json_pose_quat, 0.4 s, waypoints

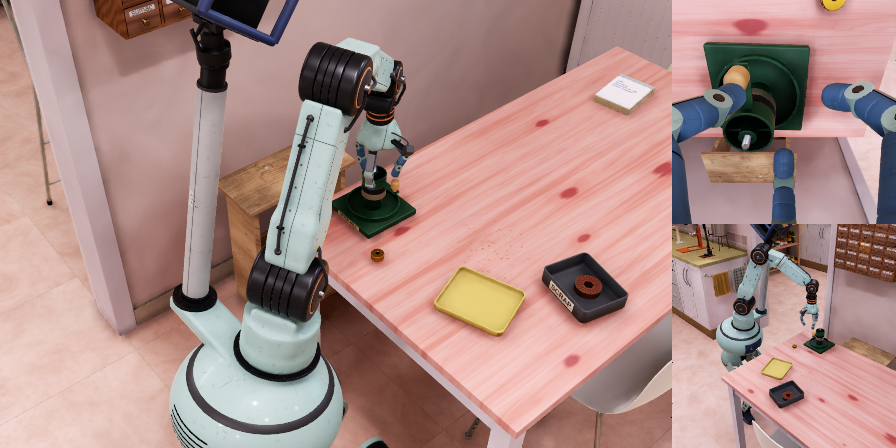R 361 202 911, 0 0 -100, -86 51 0, 63, tips 0 -40 147, 34 19 146, -34 20 147. Base. Camera -628 -840 2056, 48 57 -67, 77 -64 0
{"arm": {"position": [0.361, 0.202, 0.911], "rotation": [0.002, -0.497, 0.868, 0.000], "gripper": 0.063, "thumb": [0.000, -0.040, 0.147], "index": [0.034, 0.019, 0.146], "middle": [-0.034, 0.020, 0.147]}, "base": [0.000, 0.000, 0.000]}

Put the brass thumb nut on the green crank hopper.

{"arm": {"position": [0.312, 0.140, 0.880], "rotation": [-0.001, -0.497, 0.868, -0.001], "middle": [-0.034, 0.019, 0.147]}}
